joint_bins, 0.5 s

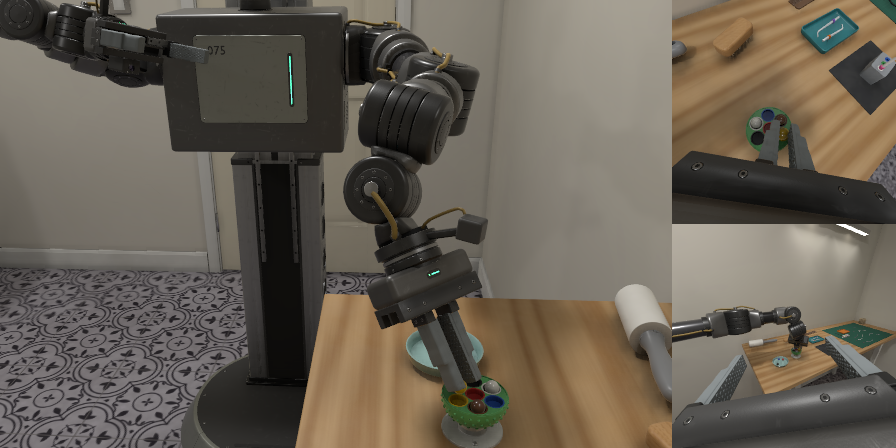R joints 125 49 -112 144 0 -30 -83, 442 -46 360, 50 86 -7, 85 -47 25, 110. L joints 89 16 -78 36 -73 -42 -39, 789 342 78, 46 40 -80, 65 -76 -1, 13. Torso joints 675. Camera 1322 260 474, -92 -8 -39, -8 100 -2

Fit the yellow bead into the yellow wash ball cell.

128 128 128 128 128 128 128 255 127 130 127 133 131 128 126 1 128
